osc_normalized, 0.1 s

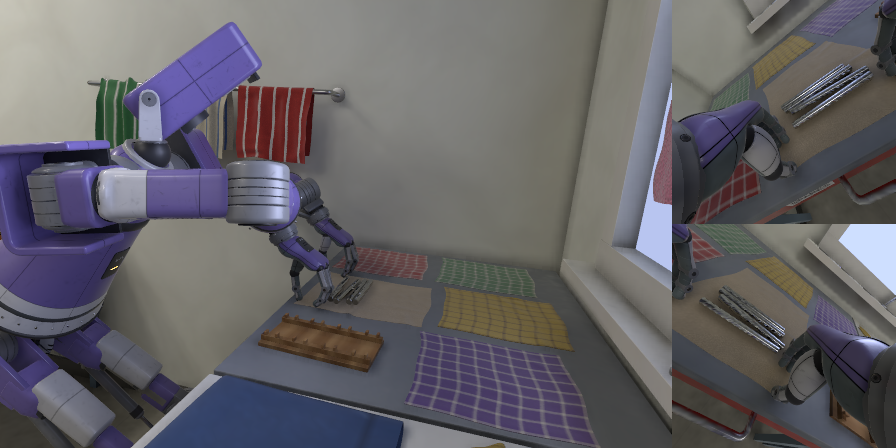R 447 73 795, 0 0 -100, 99 -15 0, 31, tips 15 24 124, 21 70 125, 4 70 125, -12 71 121. L 481 271 795, 0 0 -100, -99 16 0, 31, tips 15 -24 124, 21 -70 125, 4 -70 125, -13 -70 121. Base. Camera 593 -818 1157, -11 97 -21, 99 12 6

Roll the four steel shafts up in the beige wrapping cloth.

[0.004, 0.004, 0.000, -0.009, -0.011, 0.000, 0.52, 0.000, 0.000, 0.000, 0.000, 0.000, 0.000, 0.000, 0.000, 0.000, 0.000, 0.000, 0.000, 0.009, 0.001, 0.007, -0.008, -0.009, 0.000, 0.53, 0.000, 0.000, 0.000, 0.000, 0.000, 0.000, 0.000, 0.000, 0.000, 0.000, 0.000, 0.000, 0.000, 0.000, 0.000]
